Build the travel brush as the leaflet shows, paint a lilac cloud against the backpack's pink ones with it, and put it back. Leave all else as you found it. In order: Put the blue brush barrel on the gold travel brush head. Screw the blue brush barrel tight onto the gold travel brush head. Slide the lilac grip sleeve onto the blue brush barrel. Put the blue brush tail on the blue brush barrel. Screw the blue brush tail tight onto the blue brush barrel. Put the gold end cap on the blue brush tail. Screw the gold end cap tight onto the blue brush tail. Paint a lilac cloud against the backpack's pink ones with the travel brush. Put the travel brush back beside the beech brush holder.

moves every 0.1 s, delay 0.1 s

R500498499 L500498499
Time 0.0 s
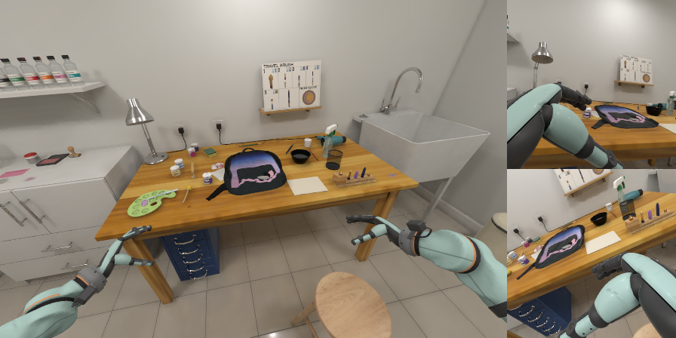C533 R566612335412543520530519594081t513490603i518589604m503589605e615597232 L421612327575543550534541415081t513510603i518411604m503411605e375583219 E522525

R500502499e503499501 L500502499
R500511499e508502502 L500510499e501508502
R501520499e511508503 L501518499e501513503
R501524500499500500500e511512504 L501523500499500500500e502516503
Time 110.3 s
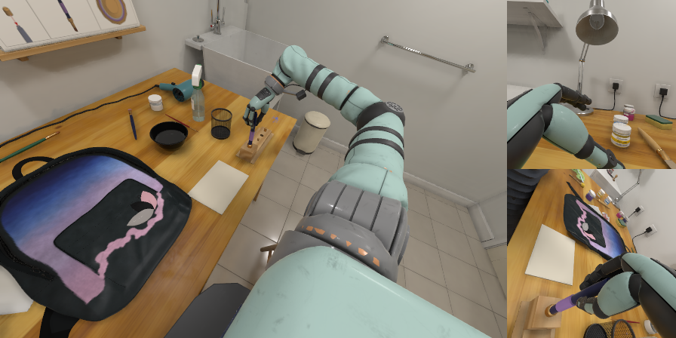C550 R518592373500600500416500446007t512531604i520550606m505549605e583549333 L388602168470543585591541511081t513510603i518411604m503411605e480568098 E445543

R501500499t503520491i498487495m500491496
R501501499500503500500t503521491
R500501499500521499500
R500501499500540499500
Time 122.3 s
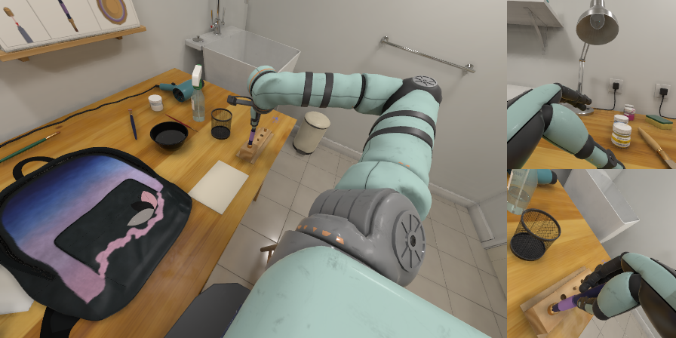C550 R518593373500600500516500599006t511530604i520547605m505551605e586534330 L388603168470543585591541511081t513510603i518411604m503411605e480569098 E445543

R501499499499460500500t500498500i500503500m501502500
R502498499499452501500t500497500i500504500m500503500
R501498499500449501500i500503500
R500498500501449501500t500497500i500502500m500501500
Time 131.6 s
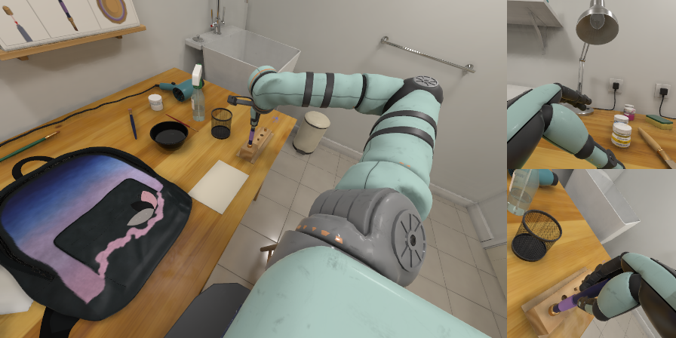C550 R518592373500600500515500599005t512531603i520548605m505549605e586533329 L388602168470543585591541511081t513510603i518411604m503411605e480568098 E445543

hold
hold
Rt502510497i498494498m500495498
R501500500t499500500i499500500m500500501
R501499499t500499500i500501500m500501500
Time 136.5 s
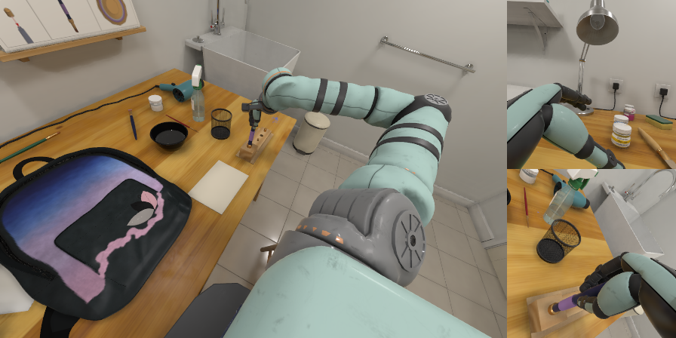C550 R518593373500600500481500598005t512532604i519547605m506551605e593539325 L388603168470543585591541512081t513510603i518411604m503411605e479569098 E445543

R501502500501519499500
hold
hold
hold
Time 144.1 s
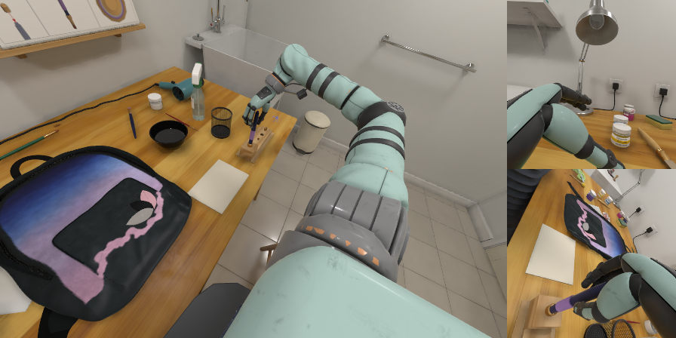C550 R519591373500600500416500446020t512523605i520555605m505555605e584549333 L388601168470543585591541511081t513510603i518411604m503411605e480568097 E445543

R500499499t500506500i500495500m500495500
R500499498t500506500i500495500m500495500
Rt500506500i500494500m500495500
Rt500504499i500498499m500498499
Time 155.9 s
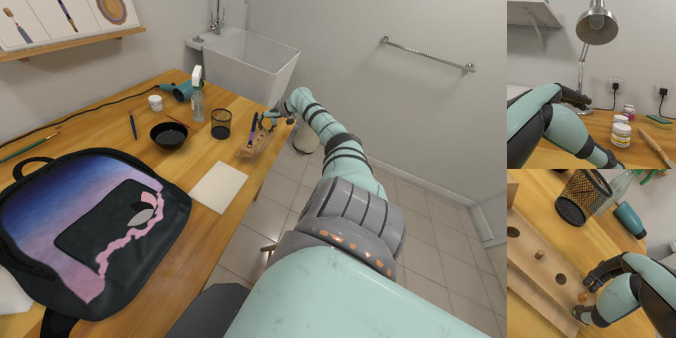C550 R537625412500600500410500544026t512520604i520559605m505558605e575573334 L388603168470543585591541511081t513510603i518411604m503411605e479569098 E445543

Rt500503500i500496500m500495500
Ri500496500
Rt500503500i500496500m500495500
Ri500495500m500495500
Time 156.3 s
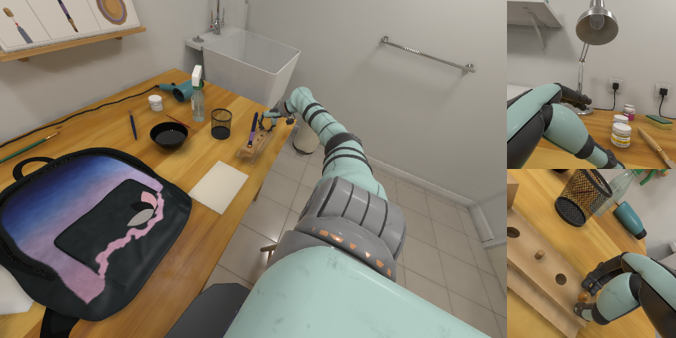C550 R537625412500600500410500544018t512523604i520555605m505553605e575573334 L388603168470543585591541511081t513510603i518411604m503411605e479569098 E445543

Rt500503500i500495500m500495500
Ri500495500
Rt500503501i500496500
Rt500503501
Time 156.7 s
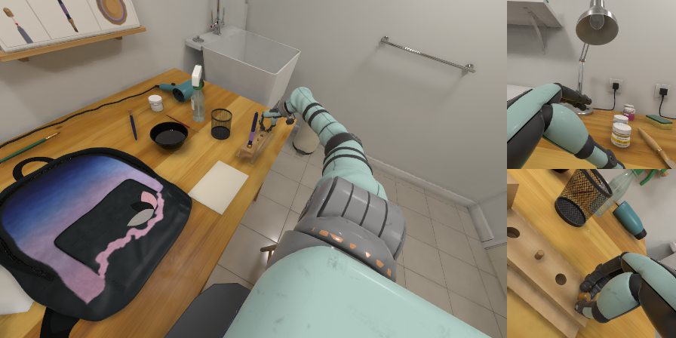C550 R537625412500600500410500544010t513526604i520550605m505548605e575573334 L388603168470543585591541511081t513510603i518411604m503411605e479569098 E445543

Rt500504500
R501499499i499498499m500498499
Rt501509497i499495498m500495498
Rt501513495i498492497m500493497
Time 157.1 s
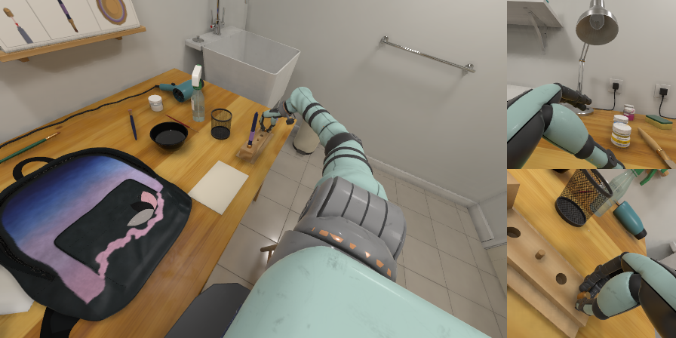C550 R537625412500600500410500544007t513528605i520548605m505548605e575573334 L388603168470543585591541511081t513510603i518411604m503411605e479569098 E445543

hold
Rt501513496i499493498
Rt501513495m499493497
R500493499t501514495i499493497
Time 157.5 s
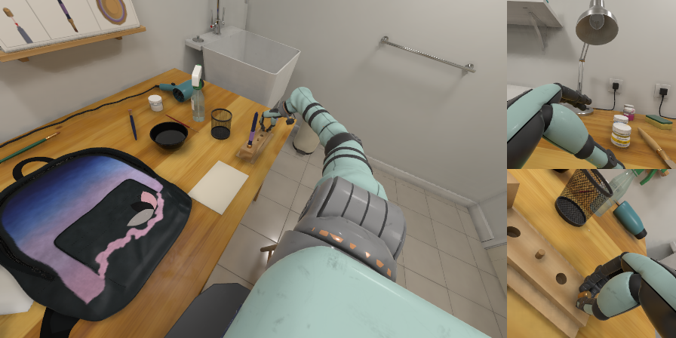C550 R537625412500600500410500544005t513529604i520547605m506546605e575573334 L388603168470543585591541511081t513510603i518411604m503411605e479569098 E445543

R500483499t501513495
R498472494t501511496m500494497
R494464485500499500500i498494498
R490461478
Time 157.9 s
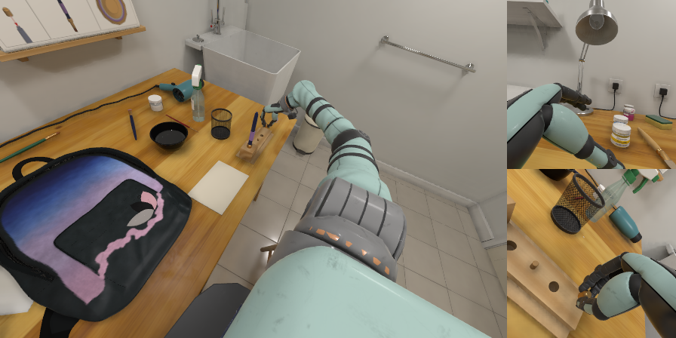C550 R537619411500600500410500544004t513530604i520547605m505546605e578570333 L388602168470543585591541511081t513510603i518411604m503411605e479568098 E445543

R488460474500498501500
R487460472
R486460472499498500500
R486459472499498500500
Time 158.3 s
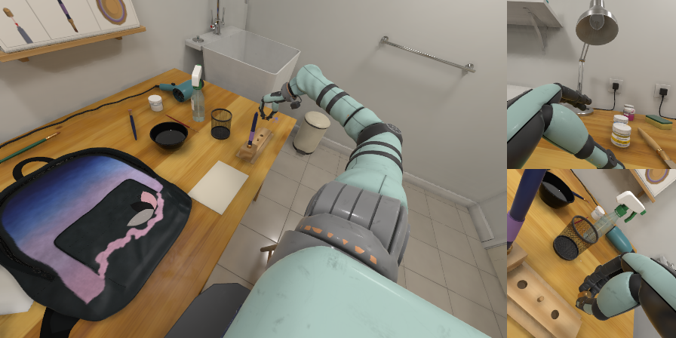C550 R532602401500600501409500542004t513530604i520547605m506546605e588560329 L388603168470543585591541511081t513510603i518411604m503411605e479569098 E445543

R487459472499498501500t500511497m499495498
R487459472499498501500
R487460472499498500500
R487467471499498500500t500510497i499494498
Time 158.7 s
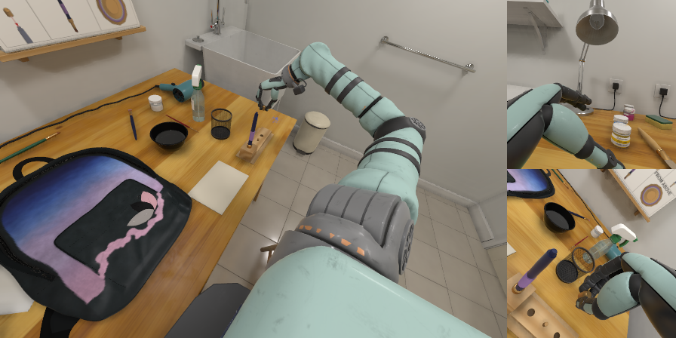C550 R525582387500600501408500539004t513530604i520547605m505546605e593552326 L388603168470543585591541511081t513510603i518411604m503411605e479569098 E445543

R486479469499498500500t499508497i499495498m500496498
R487491472499497500500t499507497
R491500479t499507498i499496499
R495504488t500507498m499497498
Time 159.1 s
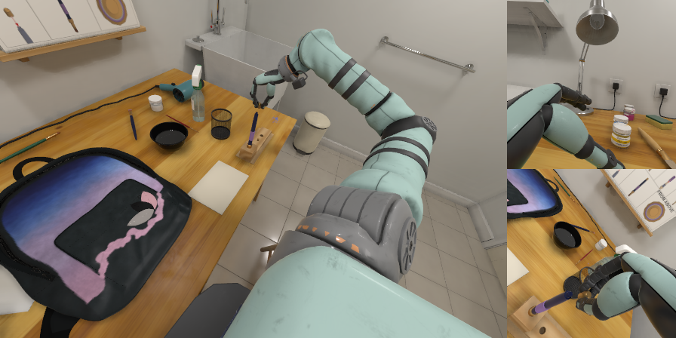C550 R520575377501600501407500537005t513529604i520547605m506546605e595549324 L388603168470543585591541511081t513510603i518411604m503411605e479569098 E445543

R498502495t500510497i499496499m499496498
R500499498
Rt500509497
hold
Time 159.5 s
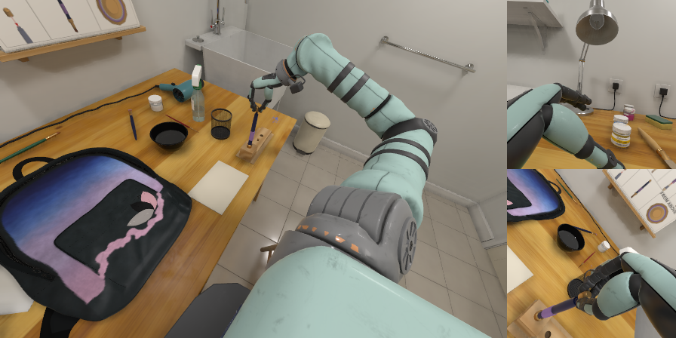C550 R518577373500600500407500536004t512529604i520547605m505546605e596550323 L388603168470543585591541511081t513510603i518411604m503411605e479569098 E445543

hold
Rt500508497
R501497500
Rt500508498
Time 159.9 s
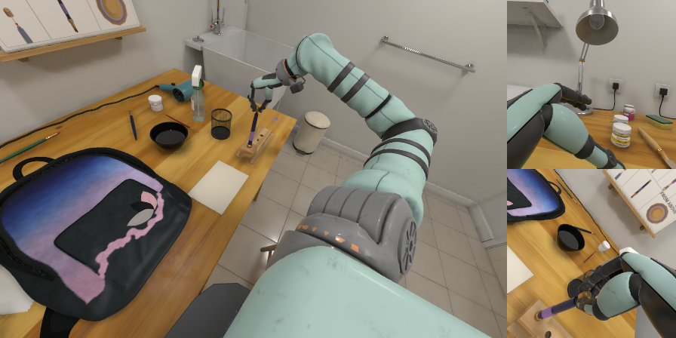C550 R518577373500600500407500536004t512529604i520547605m505546605e596550323 L388603168470543585591541511081t513510603i518411604m503411605e479569098 E445543

R501498499t500509497i499495498
Rt501510497i499494498m500495498
hold
R501498499500500501500i499495498
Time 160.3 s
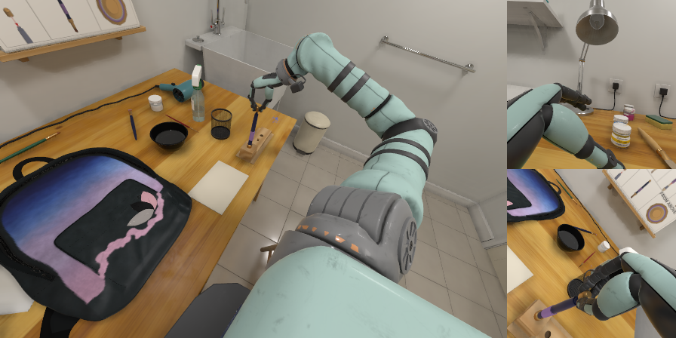C550 R518577373500600500407500536004t512529604i520546605m505546605e596550323 L388603168470543585591541511081t513510603i518411604m503411605e479569098 E445543

R502500499501500504500t500509497
R502501499502500506500i499496498m500496498
R502501499502500507500t500508497
R502501499502500506500
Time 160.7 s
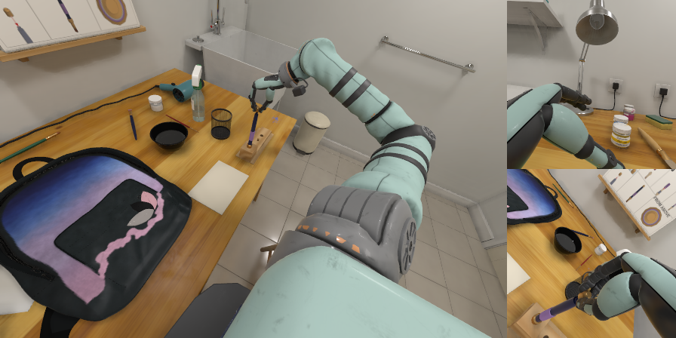C550 R518577373494600502407494536004t512529604i520546605m505546605e597553322 L388603168470543585591541511081t513510603i518411604m503411605e479569098 E445543

R501500499501500504500t500509497
R501499499t500511496i499494498m500495497
Rt501513496m500494497
hold
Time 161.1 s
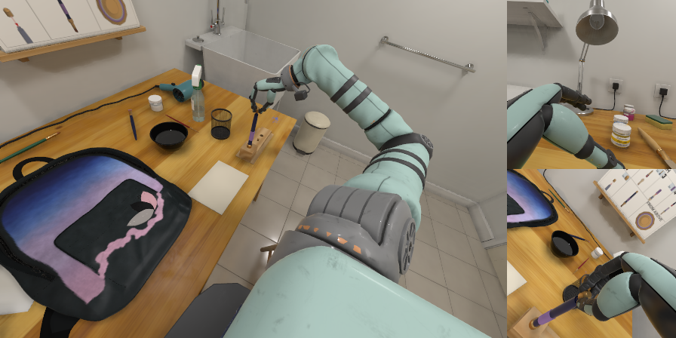C550 R519578373489599503407489536004t512529604i520546605m505546605e598557320 L388603168470543585591541511081t513510603i518411604m503411605e479569098 E445543

Rt501513496i498494498
Rt501512496
R500499500t501511497
Rt500509497i499494498m499495498
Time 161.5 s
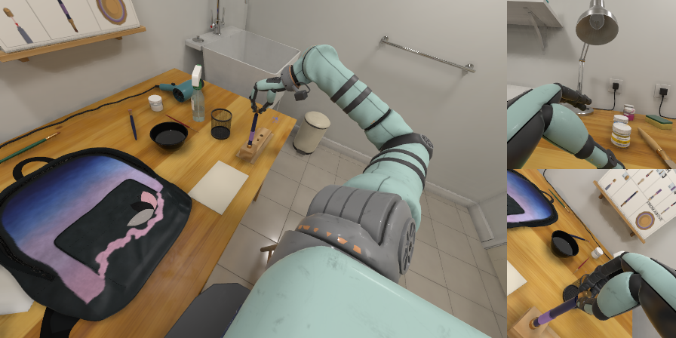C550 R519578373489599503407489536004t512530604i520547605m506546605e598557320 L388603168470543585591541511081t513510603i518411604m503411605e479569098 E445543

Ri499495498
Rt500508497m500496498
Rt500507498i499496498
Rt500506498i499497499m500497498
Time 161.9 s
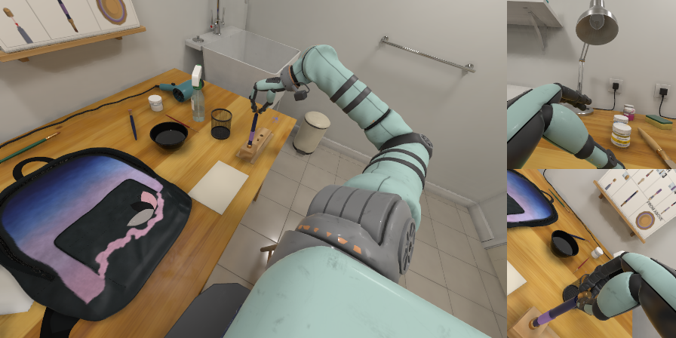C550 R518578374489599503407489536004t512529604i520546605m505546605e598557320 L388603168470543585591541511081t513510603i518411604m503411605e479569098 E445543

R501499499t501508498
Ri499496499m499496498
R501499499t501509497i499495498
R501500499
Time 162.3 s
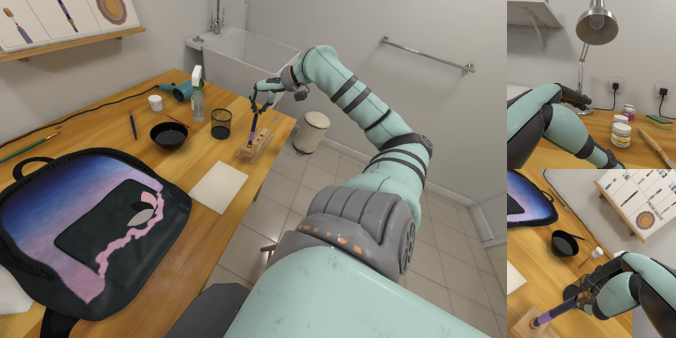C550 R519578374489599503407489536004t512529604i520547605m505546605e598557320 L388603168470543585591541511081t513510603i518411604m503411605e479569098 E445543

R501501499
R500501499
R500501499
R500501500t501510497i498494498m500495498
